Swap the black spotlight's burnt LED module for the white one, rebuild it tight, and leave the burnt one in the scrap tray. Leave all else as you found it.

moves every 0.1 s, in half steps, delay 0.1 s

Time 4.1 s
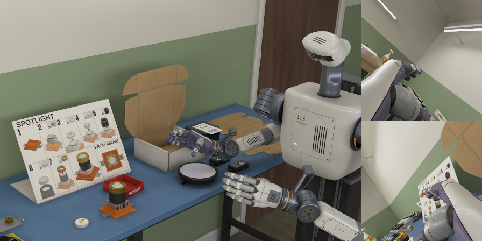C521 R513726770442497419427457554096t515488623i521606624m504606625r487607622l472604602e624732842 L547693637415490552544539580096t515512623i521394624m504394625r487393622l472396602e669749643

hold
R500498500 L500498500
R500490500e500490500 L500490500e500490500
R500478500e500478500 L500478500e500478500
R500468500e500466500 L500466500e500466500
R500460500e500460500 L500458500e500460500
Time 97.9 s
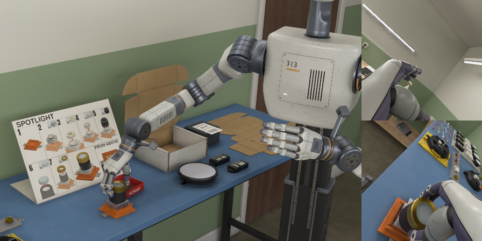C521 R457747714500600499426499433050t514512624i523578626m506577625r490542556l478541551e529684791 L558636587404490525519539590096t515512623i521394624m504394625r487393622l472396602e672693628

R504502501502602498500
R504502499502612498500
R505502497502616498500e541576350
R505502497502618498500e511550360
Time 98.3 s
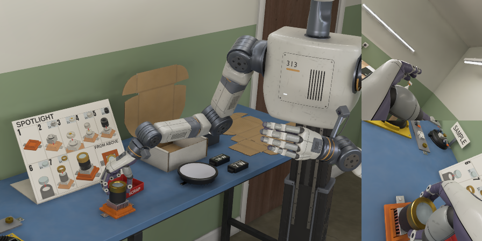C521 R457747714500600499401500485050t515512624i524578626m506577625r490543556l478542551e544704771 L558636587404490525519539590096t515512623i521394624m504394625r487393622l472396602e672693628

R503504496502616498500e483528376
R503504496502618498500e456512391
R503502496502618498500e449504388
R501502496502616498500
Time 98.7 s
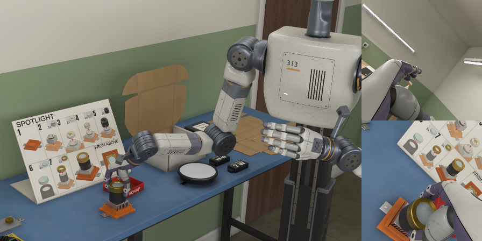C521 R457747714500600499427500568050t515512624i523578626m506576625r490543556l478542551e543711746 L558636587404490525519539590096t515512623i521394624m504394625r487393622l472396602e672693628

R501502494500610498500
R501502494500602498500
R501502496500590498500e462472392
R499502496500582498500t502514499i499492499m500493499e469464387
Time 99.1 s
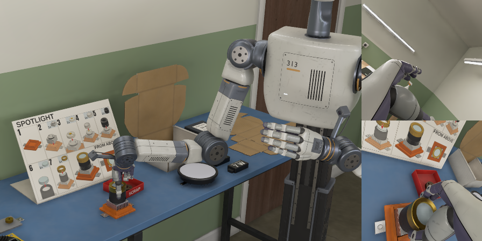C521 R457747714499600500494500600050t514512624i523577626m506576625r490543556l478542551e534709724 L558636587404490525519539590096t515512623i521394624m504394625r487393622l472396602e672693628

R499502496500574498500t500501500i500499500m500499500e471456391
R501502494502558498500t500498500i500502500m500502500e471460417
R501502494500532498500t501496500i500504500m500504500
R501502496500510500500t502492500i500511500m500511500r500499502l500499501
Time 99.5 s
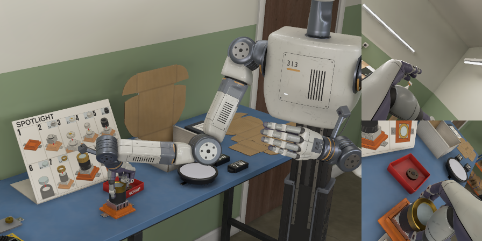C521 R457747714500600500540500592052t513510624i523578626m506577625r490543556l478542551e528702704 L558636587404490525519539590096t515512623i521394624m504394625r487393622l472396602e672693628

Rt502494500i500511500m500512500r500498504l501498503
Rt501498500i500507500m500508500r500496505l501498506
Ri500501500m500502500r500498506l500500504
Rr500500504l500499503
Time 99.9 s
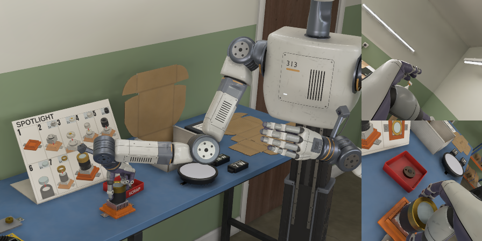C521 R458747714500600500548500588071t515504624i524589626m506589626r490541559l479540554e528701703 L558636587404490525519539590096t515512623i521394624m504394625r487393622l472396602e672693628

R498500500500486500500r500501503l500500502
R498500500500458500500r500500502
R500498500500426500500r500500502l500500502
R502498500500402500500r500500502
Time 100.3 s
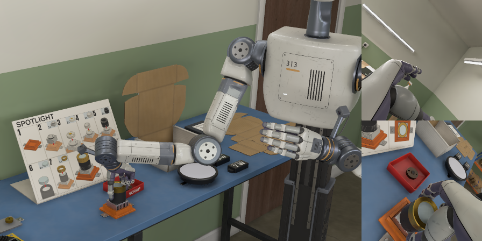C521 R457747714500600500537500593069t515505624i524588626m506589626r490541564l478540558e530703704 L558636587404490525519539590096t515512623i521394624m504394625r487393622l472396602e672693628

R502498500500390500500
R502500502500386500500l501500501
R498500502500386500500e558528619
R498500502500384500500e530514664
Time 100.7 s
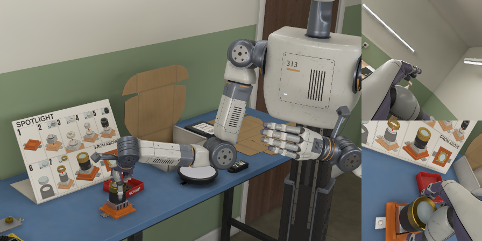C521 R457747714500600500466500594069t515505624i524588626m506589626r490541566l478539559e544711719 L558636587404490525519539590096t515512623i521394624m504394625r487393622l472396602e672693628

R498500502498384500500e514498678
R502502502498384500500
R500500500498386500500e497466653
R498498500498386500500
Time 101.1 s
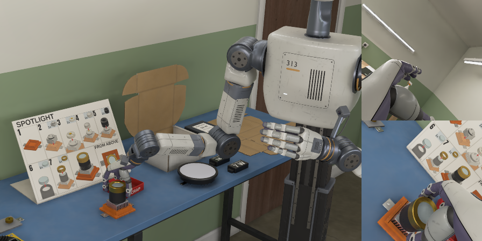C521 R457747714500600501408500540069t515505624i524588626m506589626r490541566l479539560e549711750 L558636587404490525519539590096t515512623i521394624m504394625r487393622l472396602e672693628

R498498500498384500500
R496498501498386500500
R495498503498392500500
R495498503496402499500
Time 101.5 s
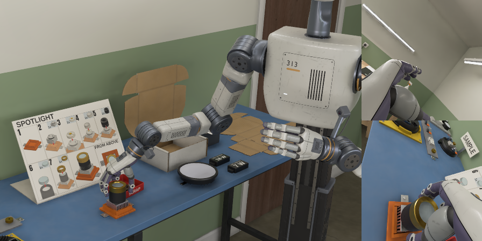C521 R458747713500600501408501462069t515505624i524588626m506589626r490541566l479539560e541698779 L558636587404490525519539590096t515512623i521394624m504394625r487393622l472396602e672693628

R496498501496410499500
R496498499498416500500
R494498501500418500500e412420506
R492498501500418500500
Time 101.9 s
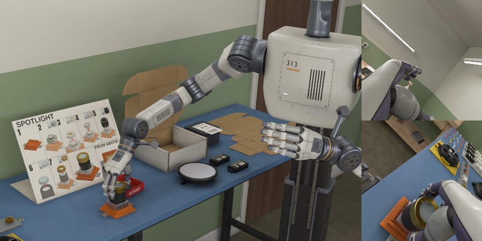C521 R458748714500600501450501414069t515505624i524588626m506589626r490541566l479539560e521675794 L558636587404490525519539590096t515512623i521394624m504394625r487393622l472396602e672693628

R494498499498410500500
R496496497498402500500
R498498498498394498500
R498498498498386498500t500502500i500499500m500498500
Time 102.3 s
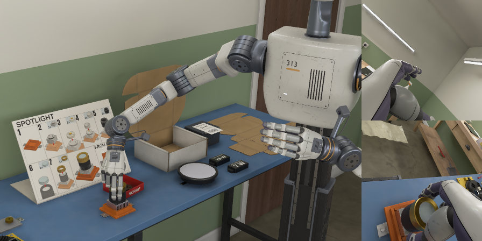C521 R458748714500600501500501400069t515505624i524588626m506589626r490541566l479539560e509670788 L558636587404490525519539590096t515512623i521394624m504394625r487393622l472396602e672693628

R498498498498384500500t500505500i500497500m500495500
R498498500500384500500
R498498500502394500500t500505500i500497500m500495500
R498498500502408500500t500504500i500496500m500495500
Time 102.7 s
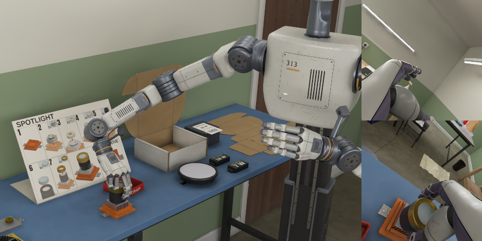C521 R458747714500600499577500436062t515508624i524586626m506585626r490541566l479539560e496671772 L558636587404490525519539590096t515512623i521394624m504394625r487393622l472396602e672693628

R498498500500438500500t500499500m500495500
R500500500500470500500i500496500m500495500
Rt500498500i500496500m500494500
R500500502i500496500m500500499
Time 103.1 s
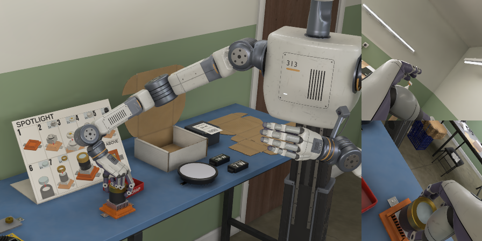C521 R457747713500600499597500477057t515509624i524582626m506580626r490541566l479539560e491671762 L558636587404490525519539590096t515512623i521394624m504394625r487393622l472396602e672693628

Ri500495500
Ri500495500
R498502500500518500500t500505500i500498500m500497500
R500502500500546500500t501514499i499494499m500492499r500500498l500500498
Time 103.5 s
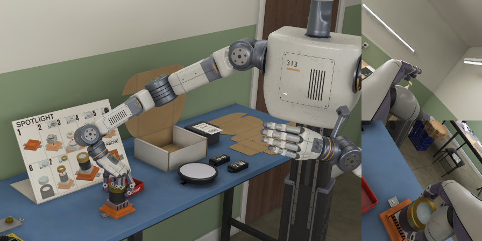C521 R458747714500600500597500477056t515509624i524579626m506580625r490541566l479539560e491671762 L558636587404490525519539590096t515512623i521394624m504394625r487393622l472396602e672693628

R500502502500578500500t501523497i499489498m500488498r500500497
R500502502500600500500t502523497i499488498l501500497
R500502502500612500500t503524496i499486498m500487497r500500497
R500502502500616500500r500500497l501501498
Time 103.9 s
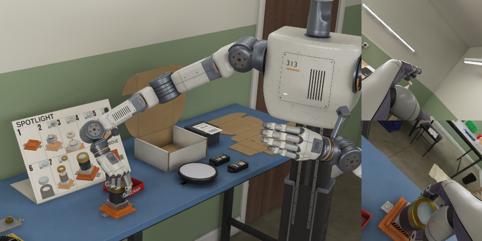C521 R458747713500600500576500435051t514512624i524578625m506577625r490541563l479540557e496671772 L558636587404490525519539590096t515512623i521394624m504394625r487393622l472396602e673693628

R499500504500610500500l500500498e562492581
R499500504500602500500t504524496r500500497l500500498
R499502504500592500500
R501502504502584502500r500501497l500501498
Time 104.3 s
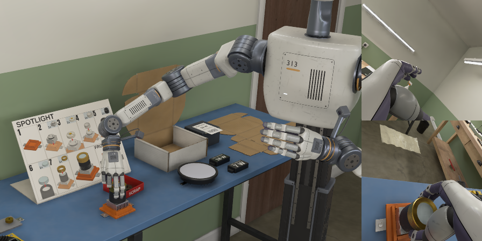C521 R457747713500600500520500402050t514512624i525578626m506577625r490541561l479540555e507670787 L558636587404490525519539590096t515512623i521394624m504394625r487393622l472396602e673692628

R502502502502580500500e540500534
R504502503500578500500e558536520
R504502503500580500500r500501498l500501498
R504500503500580502500e591594482
